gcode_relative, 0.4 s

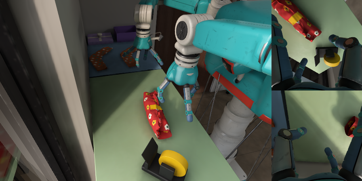R 402 -268 127, 1 1 -100, 65 76 1, 60, tips 0 -37 123, 96 0 108, 0 37 123, -96 0 109. L 398 70 178, 4 -3 -100, -100 9 -5, 71, tips 0 42 123, 92 0 112, 0 -42 123, -96 0 108. Camera 628 428 528, -21 -76 -62, -96 27 1

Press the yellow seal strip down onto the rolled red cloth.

T1 G91 G1 X0.0 Y0.0 Z0.0 A0.0 B0.0 C0.0 S59.8
T2 G91 G1 X-3.3 Y24.7 Z19.5 A0.3 B2.8 C0.0 S70.5
